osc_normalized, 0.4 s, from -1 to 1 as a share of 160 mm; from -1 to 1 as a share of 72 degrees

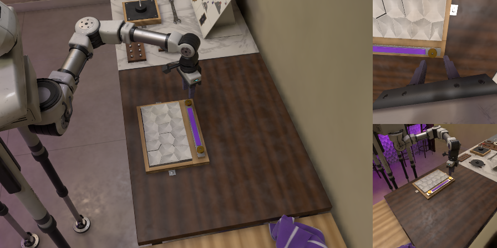R 735 118 104, -1 -1 -100, -15 99 -1, 41. Base. Camera 413 -822 1154, 20 59 -78, 95 -31 0

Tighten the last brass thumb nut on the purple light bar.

[0.055, 0.423, 0.356, 0.000, 0.000, 0.000, 0.25, 0.000, 0.000, 0.000]
